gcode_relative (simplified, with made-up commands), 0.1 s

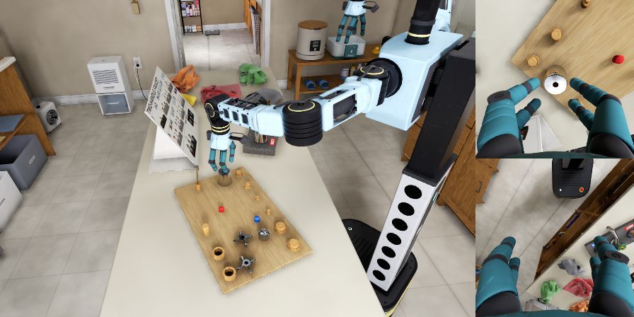R 363 -192 369, 0 0 -100, 0 100 0, 112, tips 19 -66 131, 19 66 131, -19 66 131, -19 -66 131. L 400 516 94, 0 0 -100, -43 90 0, 43, tips 19 29 130, 19 -29 131, -19 -30 131, -19 30 131. Base. Camera -259 1073 767, 58 -55 -61, -71 -70 -4

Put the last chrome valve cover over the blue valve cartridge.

T2 G91 G1 X-0.1 Y0.4 Z-10.0 A0.0 B0.0 C0.0 S43.1
